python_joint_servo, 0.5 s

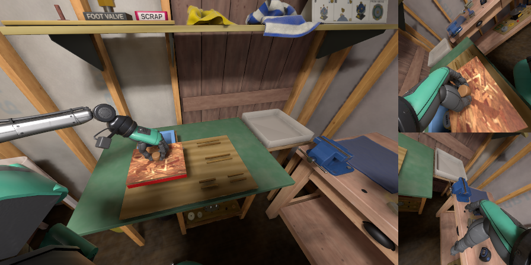R joints 100 104 -89 123 -100 64 -158, 397 -417 275, 0 0 -100, 100 0 0, 96, tips 15 -12 123, 21 106 124, 4 106 125, -13 107 122, -28 104 102. L joints 79 101 -85 126 110 -52 -40, 344 307 191, 0 1 -100, -56 83 1, 20, tips 15 -29 124, 21 -65 125, 4 -64 125, -13 -59 121, -27 -61 109. Torso joints 370. Base. Camera 91 32 571, 73 29 -62, 36 -93 -1
right.servo_j([1.739, 1.807, -1.555, 2.143, -1.738, 1.114, -2.766])
right.gripper.move(0.096)
right.move_thumb(0.015, -0.012, 0.123)
right.move_index(0.021, 0.106, 0.124)
right.move_middle(0.004, 0.106, 0.125)
right.move_ring(-0.013, 0.107, 0.122)
right.move_little(-0.028, 0.104, 0.102)
left.servo_j([1.372, 1.762, -1.491, 2.200, 1.916, -0.902, -0.697])
left.gripper.move(0.020)
left.move_thumb(0.015, -0.029, 0.124)
left.move_index(0.021, -0.065, 0.125)
left.move_middle(0.004, -0.064, 0.125)
left.move_ring(-0.013, -0.059, 0.121)
left.move_little(-0.027, -0.061, 0.109)
torso.move(0.370)
base.move(0.000, 0.000, 0.000)

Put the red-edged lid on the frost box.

right.servo_j([1.739, 1.809, -1.555, 2.143, -1.737, 1.113, -2.768])
left.servo_j([1.392, 1.509, -1.413, 1.708, 2.041, -1.091, -0.912])
left.gripper.move(0.005)
left.move_thumb(0.016, -0.046, 0.118)
left.move_index(0.021, -0.053, 0.122)
left.move_middle(0.004, -0.058, 0.123)
